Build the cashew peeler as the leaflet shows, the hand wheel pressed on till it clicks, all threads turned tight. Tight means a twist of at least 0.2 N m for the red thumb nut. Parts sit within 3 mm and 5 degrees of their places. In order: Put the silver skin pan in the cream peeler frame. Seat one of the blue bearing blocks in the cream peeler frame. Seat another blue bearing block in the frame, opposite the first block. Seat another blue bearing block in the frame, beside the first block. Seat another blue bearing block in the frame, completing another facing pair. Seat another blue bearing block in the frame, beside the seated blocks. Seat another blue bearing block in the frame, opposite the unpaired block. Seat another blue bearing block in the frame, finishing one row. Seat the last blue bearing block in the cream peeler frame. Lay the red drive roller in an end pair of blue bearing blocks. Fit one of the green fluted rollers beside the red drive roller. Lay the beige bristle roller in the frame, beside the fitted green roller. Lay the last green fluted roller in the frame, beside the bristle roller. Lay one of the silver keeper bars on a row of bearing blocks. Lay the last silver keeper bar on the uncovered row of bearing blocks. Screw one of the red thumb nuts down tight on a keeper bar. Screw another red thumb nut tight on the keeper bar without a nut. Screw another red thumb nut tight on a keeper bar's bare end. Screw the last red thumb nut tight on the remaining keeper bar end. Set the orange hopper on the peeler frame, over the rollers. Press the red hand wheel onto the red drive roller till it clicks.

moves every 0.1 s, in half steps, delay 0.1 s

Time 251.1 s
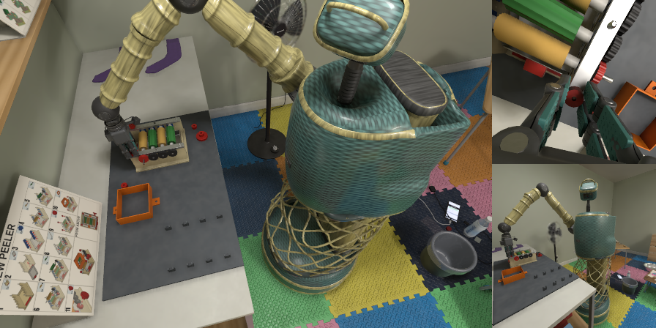C553 R374719432500600500541500409022e459578450

hold
R499500498500500500500
R500498497500522500500e509500457
R499498498500544500500e515504415
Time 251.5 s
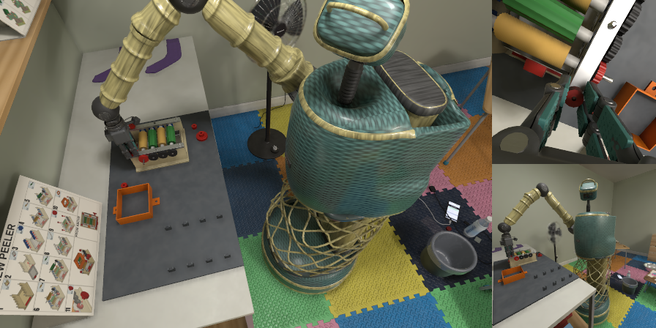C553 R374719432500600500536500407022e460578446

R500496497500534500500e514504432
R499496498500514500500
hold
hold
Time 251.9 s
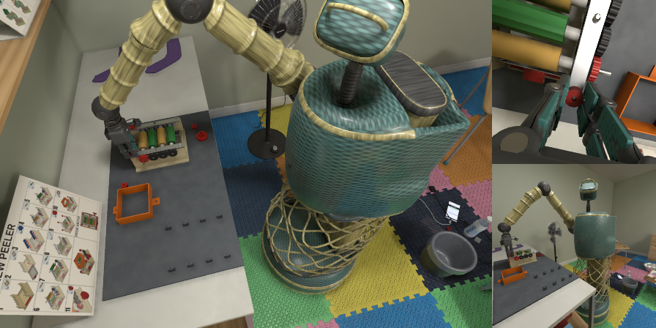C553 R374719432500600500522500402022e461579438

R500500500500500500500
hold
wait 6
R500500500500500500511
hold
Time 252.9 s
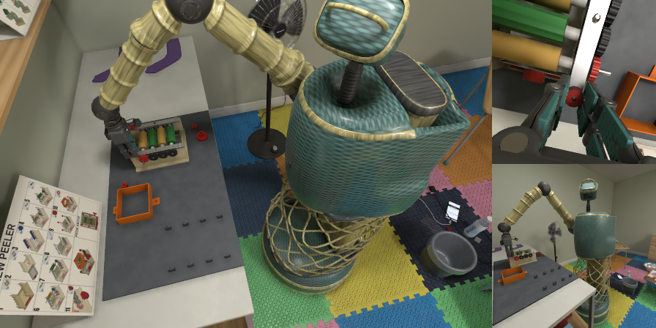C553 R374719432500600500522500402022e461579438

hold
hold
R502494499
R500474497500502500500e516490482
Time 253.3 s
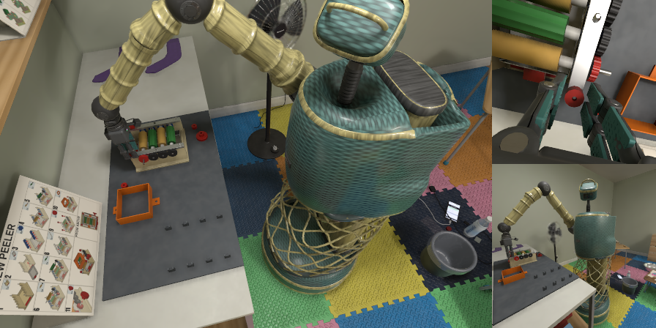C553 R374719432500600500522500402033e461579438

R496456493500498500500e526488463
R491458476500474500500e521494459
R485474463500452500500e506502479
R477492457500444500500e491506505
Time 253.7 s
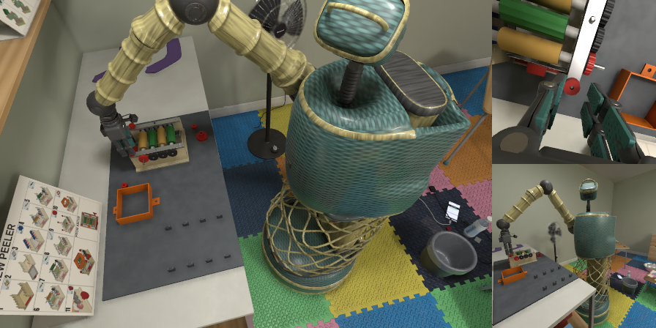C553 R373712429500600500529500404033e465577432

R477504457500442500500
R479510455500440500500
R479514455498438501500
R480520457498440501500
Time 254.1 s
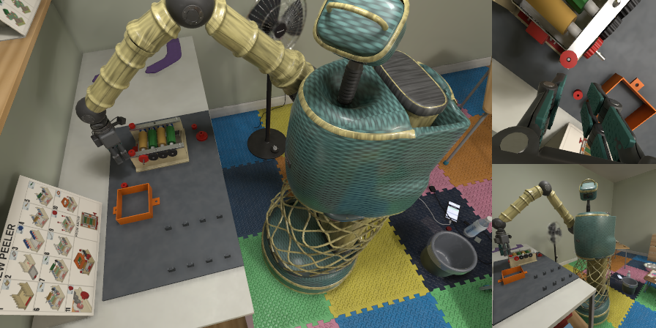C553 R368712420500600500568500426033e461580434

R482528463500440500500
R485536466500440500500e466528525
R487542472498440501500
R490546482498440501500
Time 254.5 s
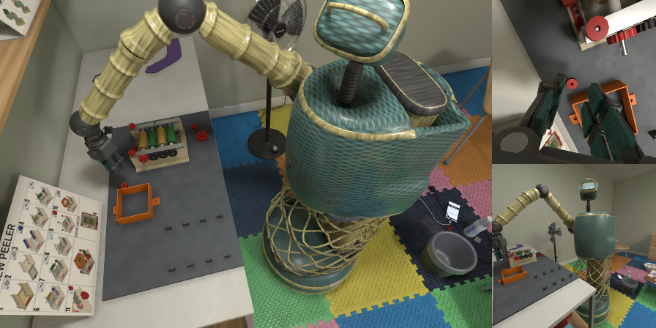C553 R364718411501600501594500465033e454586438

R494546487498444501500
R497542490498456501500
R499534496498468501500
R500520500500484500500
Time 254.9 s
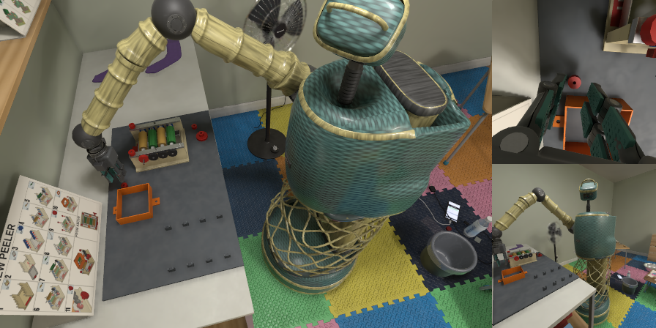C553 R362728408500600500600500506033e448592442

hold
hold
hold
R503514500498500501505
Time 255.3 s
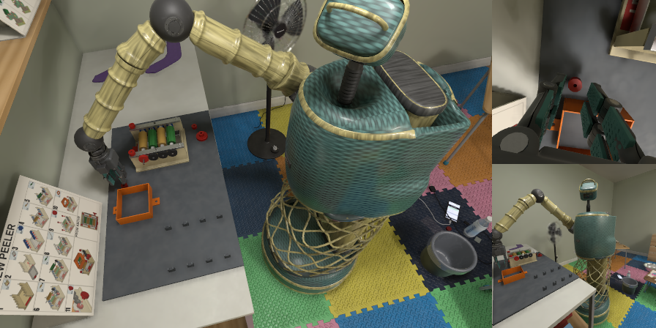C553 R362731408500600500599500513033e446594443

R503532500
R503546500500498500500e483524498
R502550499e482528497
R502542499e483524496
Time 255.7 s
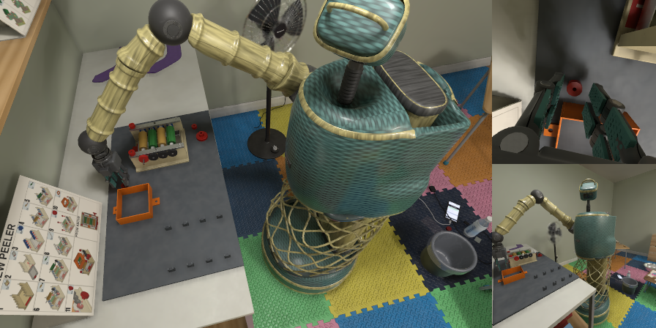C553 R363737408500600500599500514038e444597443

R500530500e489518496
R500516500e493510498
Re500502500
hold
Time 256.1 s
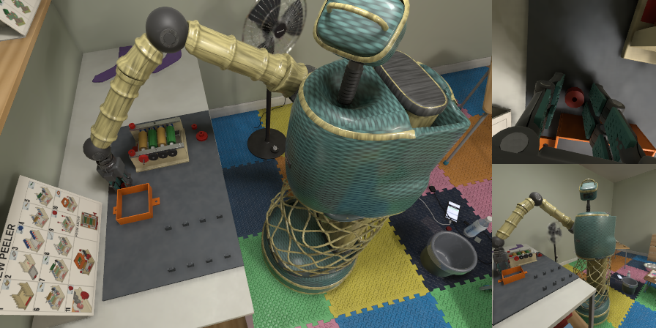C553 R363744408500600500599500514038e441601442

hold
R500498500500500500475
hold
hold
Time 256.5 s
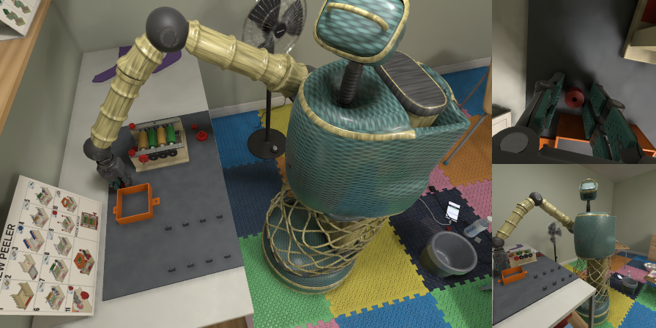C553 R363744408500600500599500514037e441601442

hold
R502496499
R502476499
R502452499500496500500
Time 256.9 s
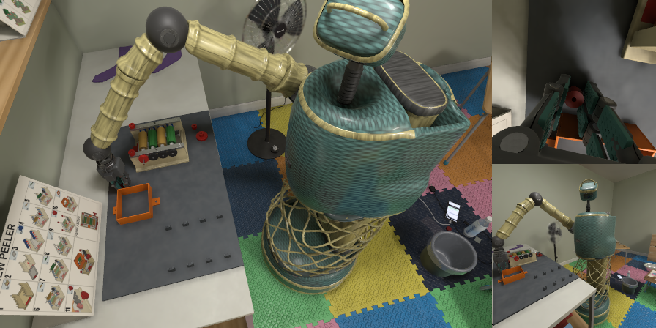C553 R363744408500600500599500514022e441601442

R504438502500478500500
R507440505500458500500e515468540
R509448508500444500500e512472552
R514456507500438500500e510478556
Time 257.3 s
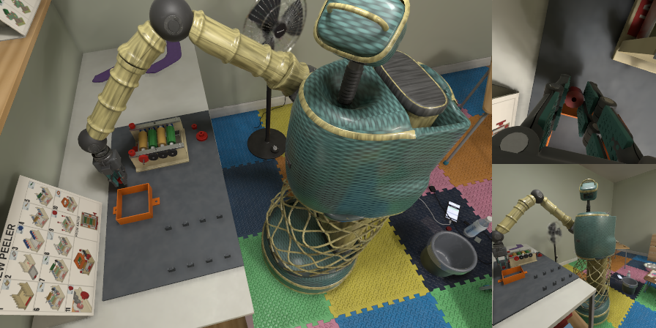C553 R364730408499600500594501535022e446593450

R520460509500436500500e511480558
R526464512500434500500e511480558
R531468516500434500500e511482561
R534474516502434499500e511486564
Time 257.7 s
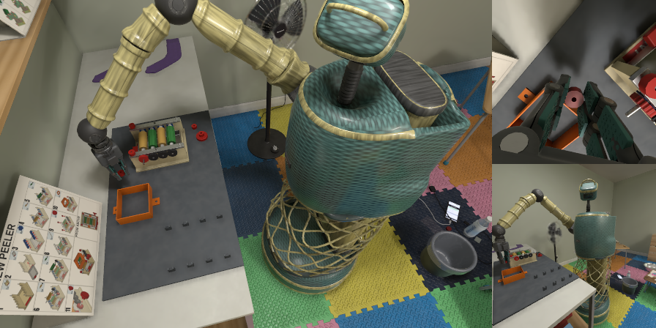C553 R368723410499600500570501572022e448589459

R536478519502436499500
R538484521500436500500
R539488520499434498500
R541490521499434498500
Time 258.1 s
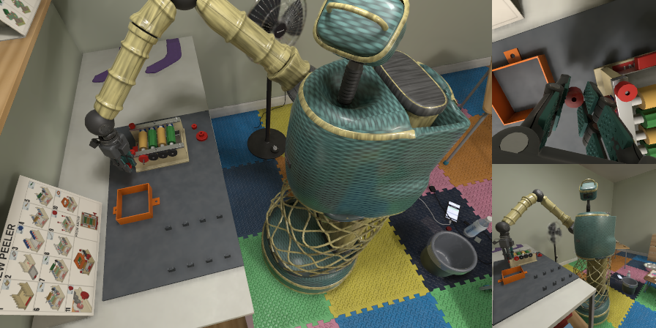C553 R377718415499600500520500598022e451586477

R541492521500436500500e509502565
R541492521500436500500e509504565
R541490521502434499500e511506564
R541490521502434499500
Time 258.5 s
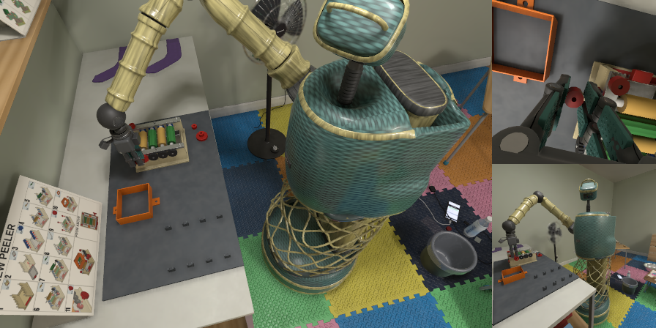C553 R384716420499600500476500597022e453586487

R541492521500436500500
R541492521499436498500
R542492520499434498500e511516564
R541492521500434500500e511518564
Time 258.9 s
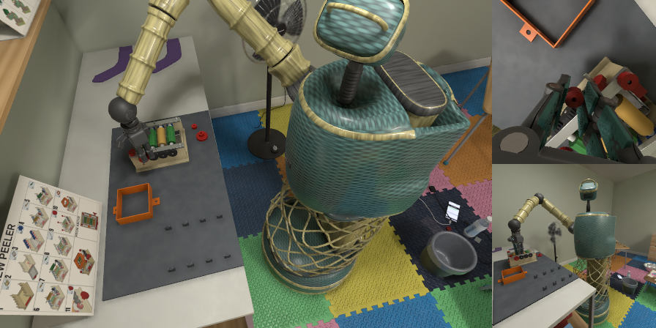C553 R395714425500600500428500569022e457588505

R541492521500436500500e514516561
R541492521500436500500e514518558
R541492521500434500500e516520557
R541492521502434499500e516520554
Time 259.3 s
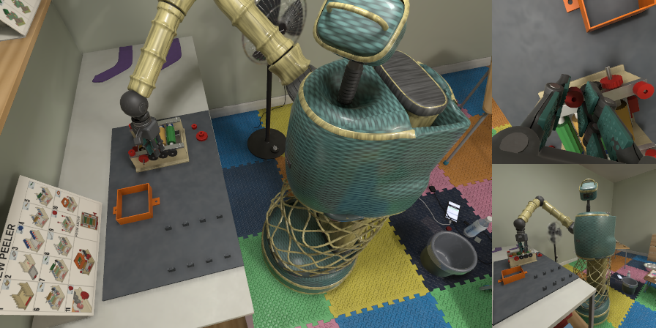C553 R402712429499600500405499532022e459591515

R542492520502436499500e516522554
R541492521500436500500
R541492521500434500500
R541494521502434499500
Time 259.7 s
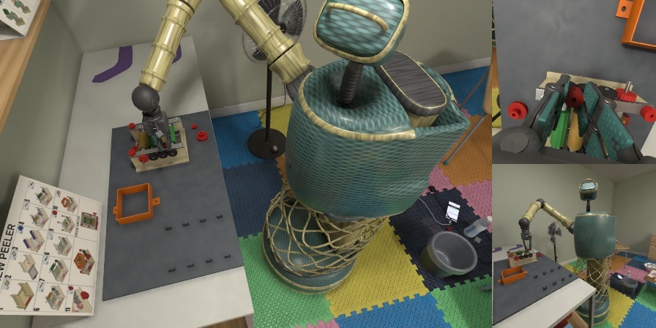C553 R412710435499600500403499476022e464596530

R542498520500434497500e515528550
R539500520499438498500e513532551
R532510517500450500500e510526538
R526516512500462500500
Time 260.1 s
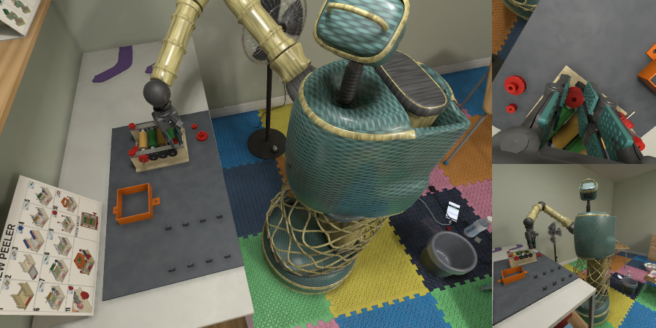C553 R421710440499600500425499433022e467602539

R515512506500480500500
hold
R500500500502500499500
hold
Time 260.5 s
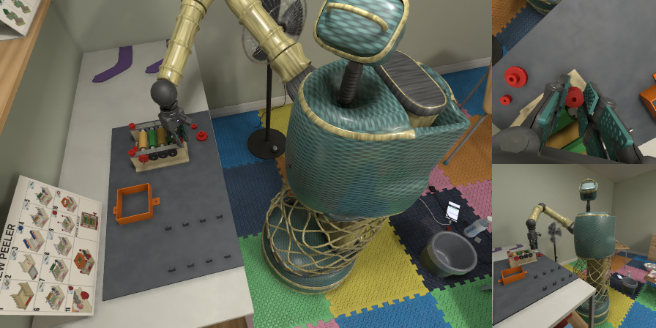C553 R424712441499600500435499424022e468604541

hold
R498502501
R494504505
R491504505
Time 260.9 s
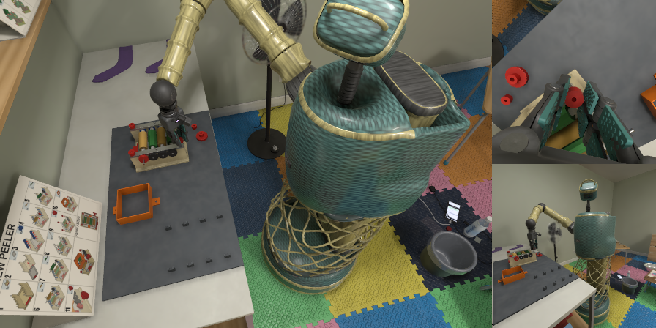C553 R423713441500600500435500424022e468604541

R492504506
R494504505
R494504505
R494504505
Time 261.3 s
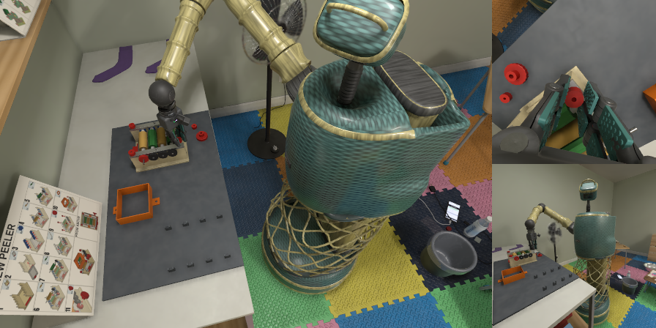C553 R421714443500600500435500424022e467605541

R497506503
R500506500
R502508499
R502508499
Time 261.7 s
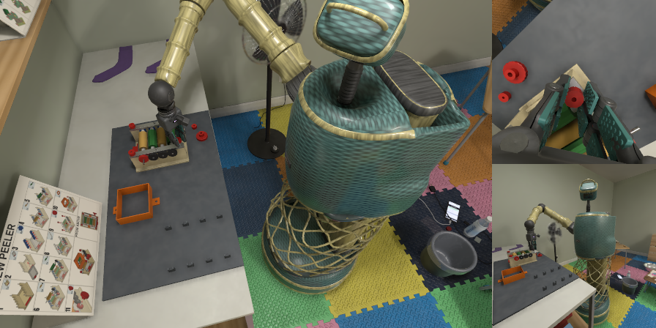C553 R421715444500600500435500424022e467605542

R502510499
R502510499
R500506500
R499504498
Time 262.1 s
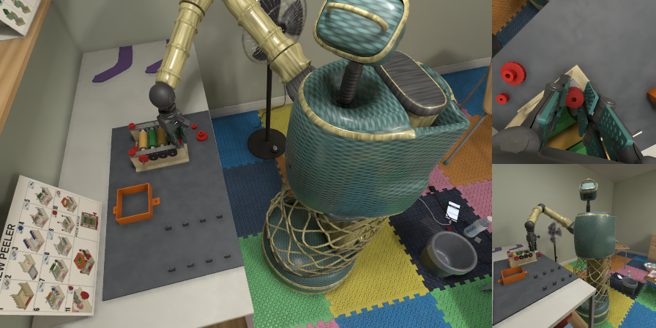C553 R421717443500600500435500424022e466606541

R499506498
R502508499
hold
hold
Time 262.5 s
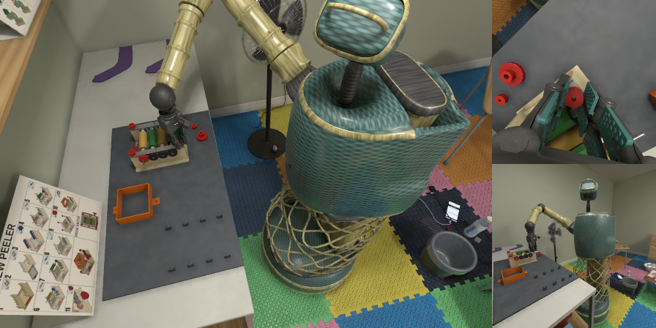C553 R421718443500600500435500424023e466606541

R499502498500542500500e502492496
R499502498500586500500
R499502498500604500500e507466476
R500502497500608500500
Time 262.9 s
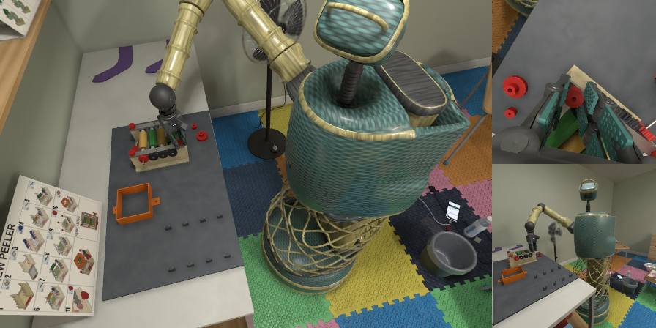C553 R421718443500600500410500457022e467601538

R502500499500608500500e509458467
R502500499500608500500
R502500499502608499500e509454457
R502500499502608499500
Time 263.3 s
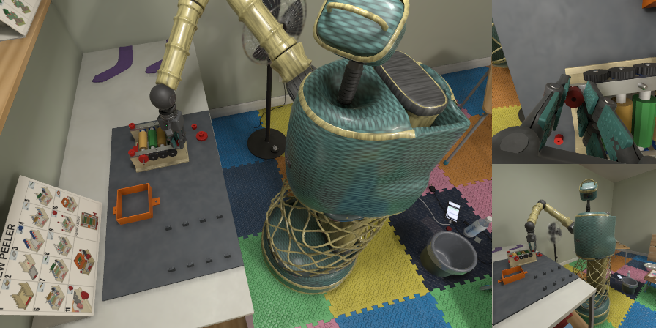C553 R421718443500600500404500527022e468594532

R502500499502612499500e513448443
R502500496502616499500
R502500496502616499500e514444426
R502500496502616499500
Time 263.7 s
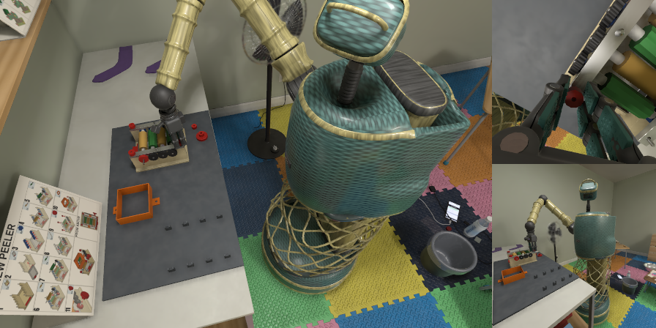C553 R421718444499600500458500591022e472582519

R503500497502618499500e517446414
R502500496502618499500
R502500496502618499500
R502500496502618499500e518458399
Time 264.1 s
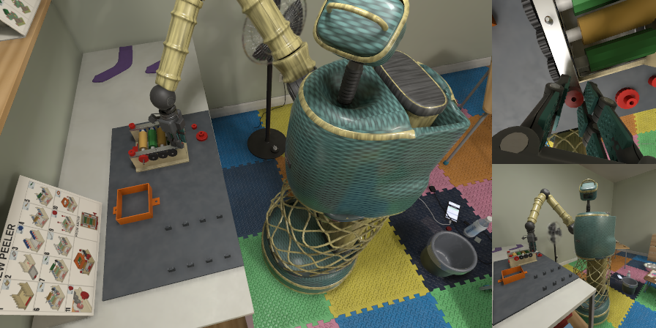C553 R421719444500600500544500590022e476570501

R502500496502616499500
R502500496502616499500e516470399
R502500496502618499500
R501500494502618499500
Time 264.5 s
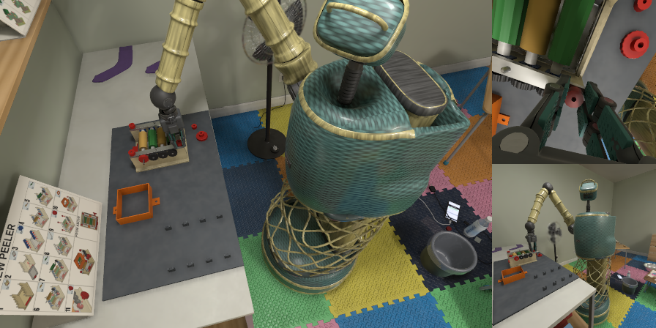C553 R421719444500600500599500510022e481561474

R501498494502602499500e513488415
R501498494502556499500
R501498494500516500500
hold
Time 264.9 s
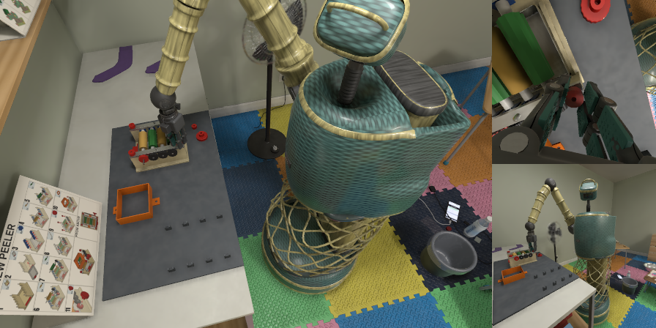C553 R421719444500600500589500454022e482559463

hold
R500498497500450500510
R502500499500400500507e486512584
R503500500497382500500
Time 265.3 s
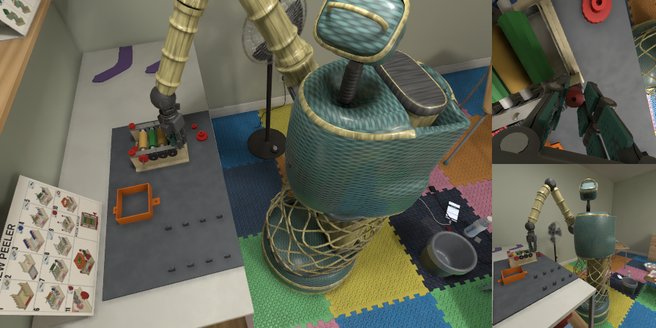C553 R421719444500600501594501466027e482560465

R500500503497380500500
R500500500500382500500e480530599
R500500497500382500500
R499500498500384500500e479542600
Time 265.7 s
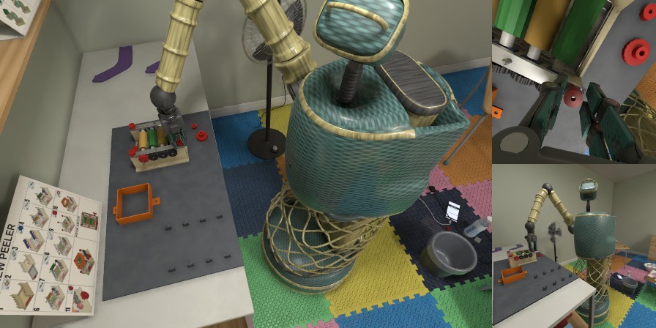C553 R421718444500600500585500553029e478565488

R500500500498384501500
R502500499498384501500e481554596
R502500499500384500500
R500502500500382500500e481560581
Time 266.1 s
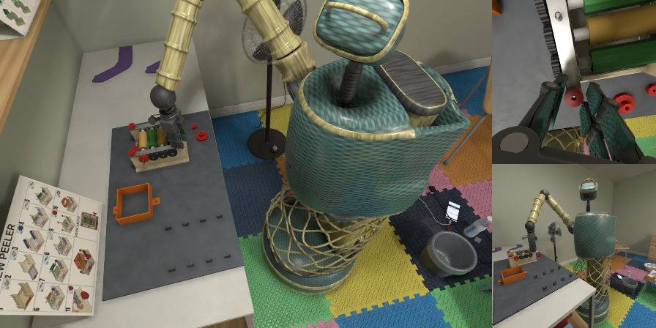C553 R421718443500600500500500600029e473578514

R499500498500384500500
R500500500500386500500e482560566
R500500497500388500500
R502502499499390498500e486554553
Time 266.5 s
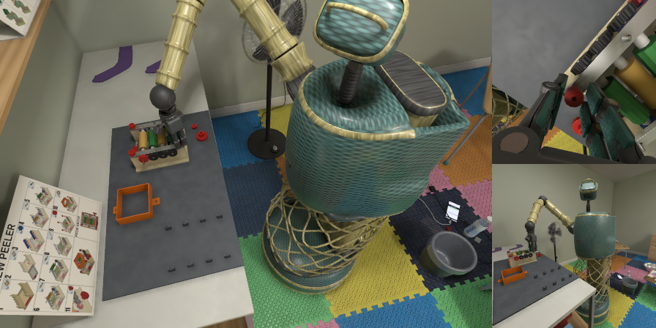C553 R421718444500600500423500563029e469590528

R502500499499392498500
R500500500498394501500e492546540
R499500498498394501500
R502500499500394500500e491542530
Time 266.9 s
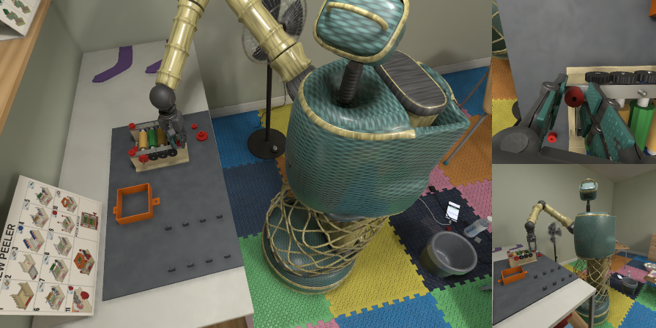C553 R421719444500600500401500486029e467601537

R502500499500396500500
R502500499500412500500
R499500498500450500500e496520514
hold
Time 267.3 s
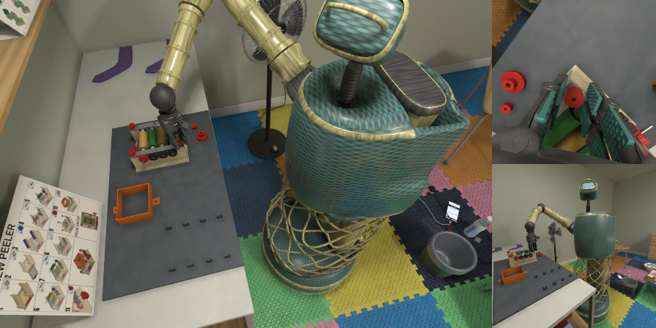C553 R421719443500600501433500426029e465607541

hold
hold
R502498499500544500470
R502500499500588500500
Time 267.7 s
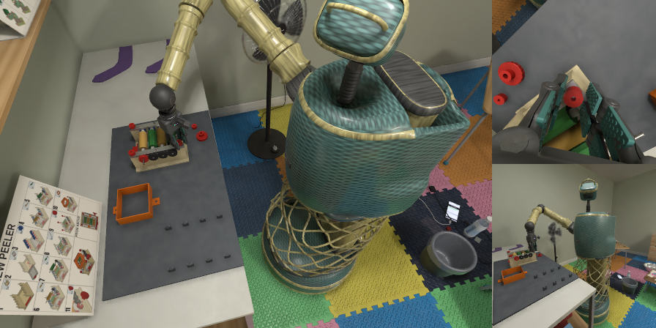C553 R421719443500600500435500424029e465608542

R502498499500602500500e508464478
R502498499500604500500
R502498499500606500500e509460470
R502498499502608499500
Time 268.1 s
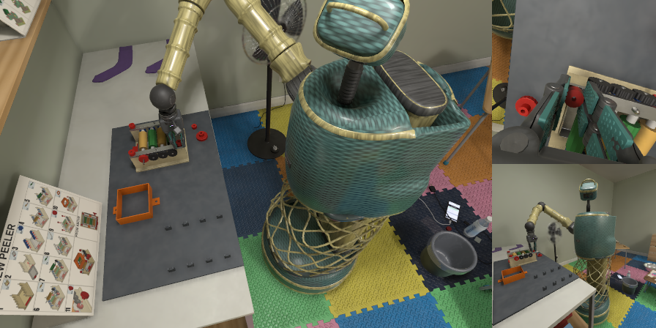C553 R421719444500600500401500486022e467600537

R502498499502608499500e510454458
R502498499502610499500
R502498499502612499500e514450447
R502498499502612499500
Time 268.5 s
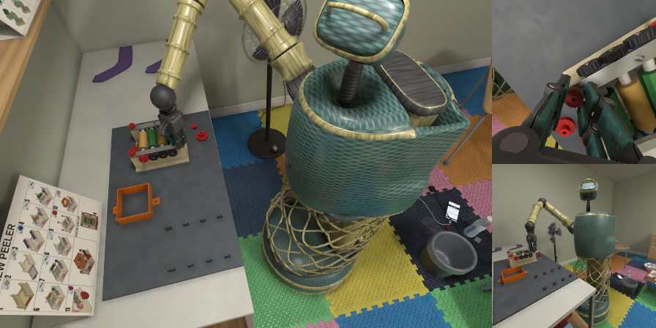C553 R421719444499600499423500564022e470589528

R502498499502612499500e514446435
R502498499500614497500
R502498499500616497500e516444419
R502498499502618499500e519448412
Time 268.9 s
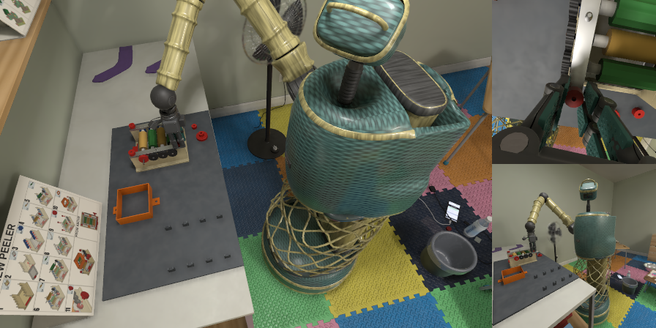C553 R421719444499600500499500600022e473577513

R502498499502618499500
R502498499502616499500
R502498499502616499500e520460401
R502498499502618499500
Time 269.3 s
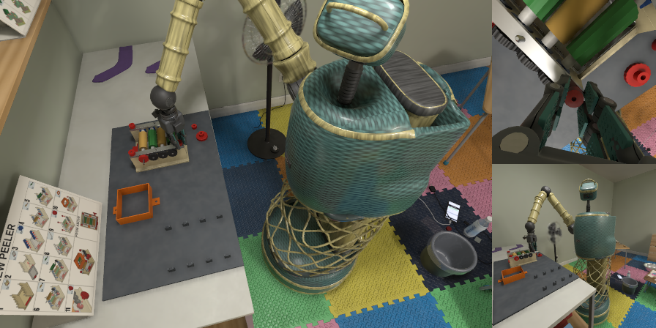C553 R421719444500600500577501563022e477566492

R503496500502618499500e518472402
R503496500502616499500
R501496502502604499500
R500496500502562499500
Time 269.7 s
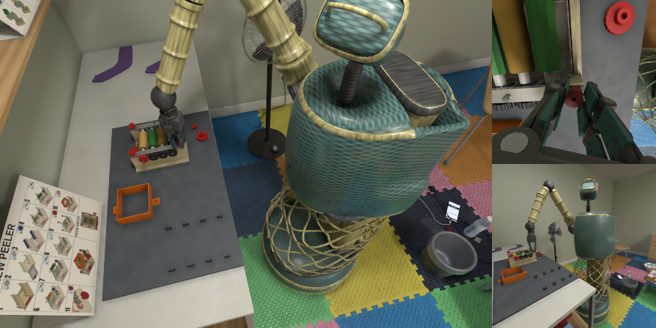C553 R421719444499600499595501469022e482560467

R500496500502520499500
hold
hold
R502500499500500500500
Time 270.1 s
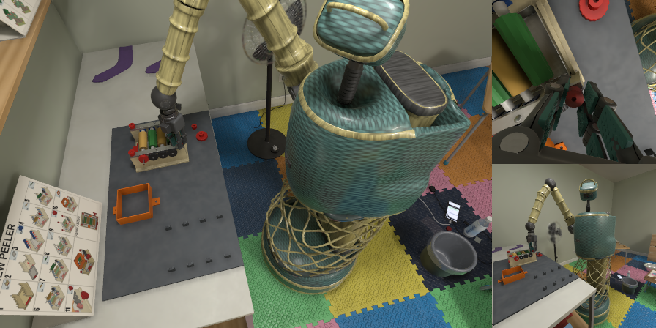C553 R421719444499600500588501452022e482559464

hold
hold
hold
R502498499500448497510
R502496499500398497507e486512581
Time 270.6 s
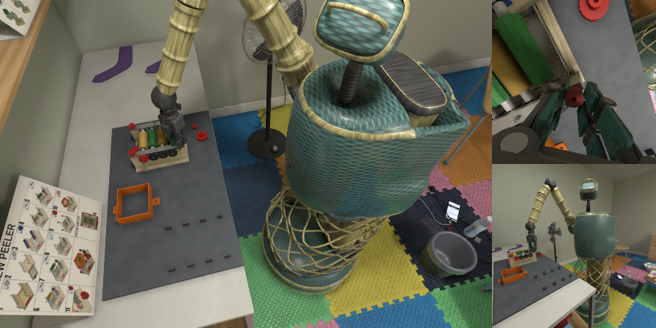C553 R421719444499600500590501457022e482560467

R501496502500382500500e484518601
R501498502500382500500
R499500498500384500500e480532602
R499500498500384500500
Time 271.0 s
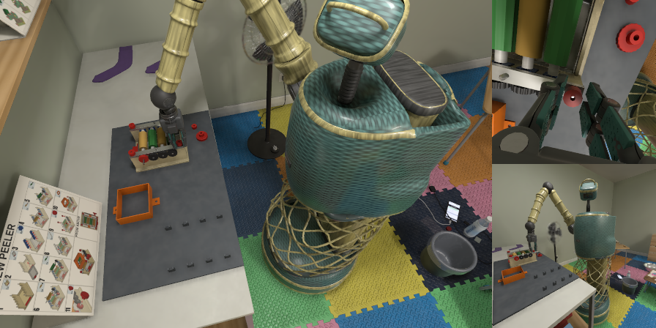C553 R421718444500600500594500533029e479563483

R500502500500384500500e480544602
R502502499499384498500
R500500500499382498500
R500500500498382501500e481556588
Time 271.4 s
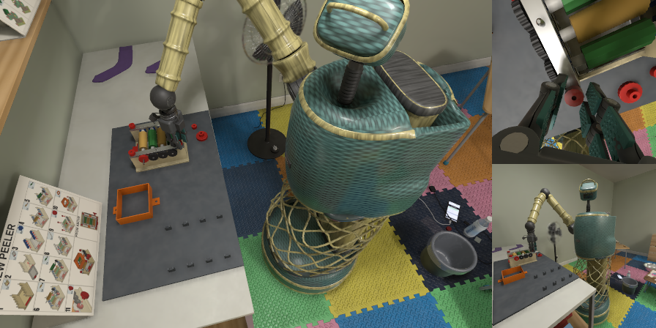C553 R421718444500600500533500594029e474573505

R502500499498386501500
R502500499500388500500e483558571
R500500497500390500500
R499500498498390501500e486556558
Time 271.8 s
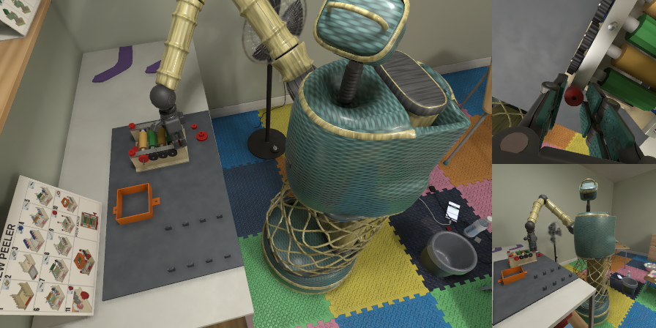C553 R421718444500600500448500586029e471585523

R500500500500390500500
R502500499500392500500e489550543
R500500497499394498500
R500500500499394498500
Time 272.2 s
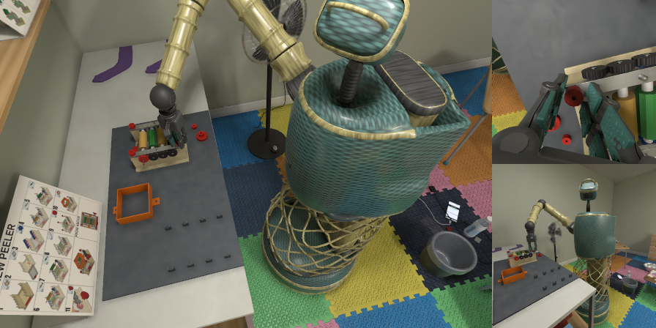C553 R421718443500600500402500519029e468596534

R500500500498394501500e491540530
R502500499498396501500
R502500499500408500500e493534524
R500500500500446500500
